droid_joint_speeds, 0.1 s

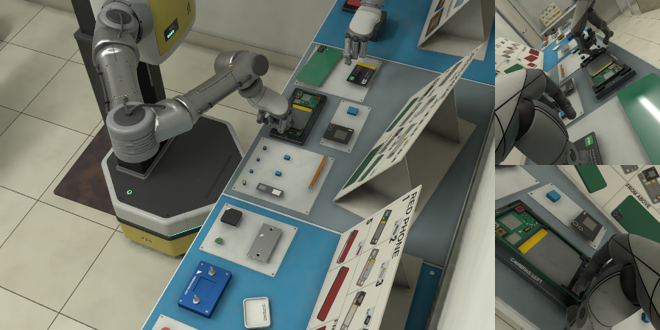R joints 76 72 -70 127 -117 72 -108, 525 -182 22, -8 2 -100, 99 10 -8, 11, tips 16 31 122, 18 69 123, 7 47 80, -11 43 71. L joints 59 50 -39 104 104 -69 -34, 642 97 62, 0 -21 -98, 0 98 -21, 28, tips 15 -20 122, 17 -82 124, 7 -47 81, -11 -43 72. Torso joints 579. Camera 1024 -1226 1292, -31 55 -78, 91 42 -7

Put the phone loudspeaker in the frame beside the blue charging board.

[0.04, 0.03, 0.03, 0.00, 0.08, 0.02, -0.04, 0.89, 0.000, 0.000, 0.000, -0.002, 0.002, 0.016, 0.000, 0.000, 0.000, 0.000, 0.000, 0.000, 0.00, 0.00, 0.00, 0.00, 0.00, 0.00, 0.00, 0.73, 0.000, 0.000, 0.000, 0.000, 0.000, 0.000, 0.000, 0.000, 0.000, 0.000, 0.000, 0.000, 0.000]
